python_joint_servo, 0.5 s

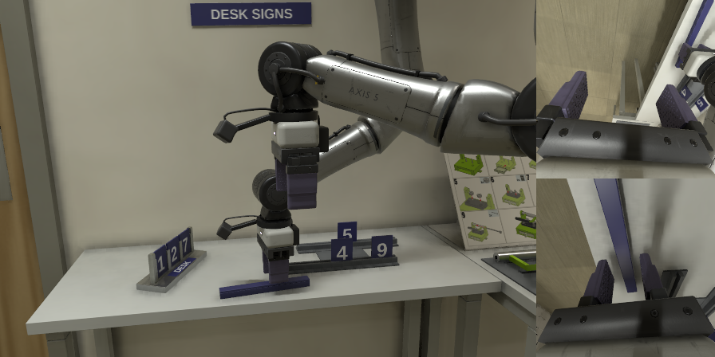R joints -11 -8 -4 75 -10 -65 0, 282 -141 40, 0 -1 -100, 12 -99 1, 38. L joints -4 9 -40 115 4 -106 42, 277 59 259, 0 0 -100, 0 -100 0, 94. Torso joints 688. Base. Camera 388 650 413, -12 -97 -22, -99 13 -3
right.servo_j([-0.187, -0.148, -0.068, 1.313, -0.180, -1.141, -0.001])
right.gripper.move(0.038)
left.servo_j([-0.072, 0.157, -0.701, 2.009, 0.076, -1.852, 0.734])
left.gripper.move(0.094)
torso.move(0.688)
base.move(0.000, 0.000, 0.000)

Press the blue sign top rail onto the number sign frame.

right.servo_j([-0.087, -0.146, -0.058, 1.128, -0.180, -1.057, 0.018])
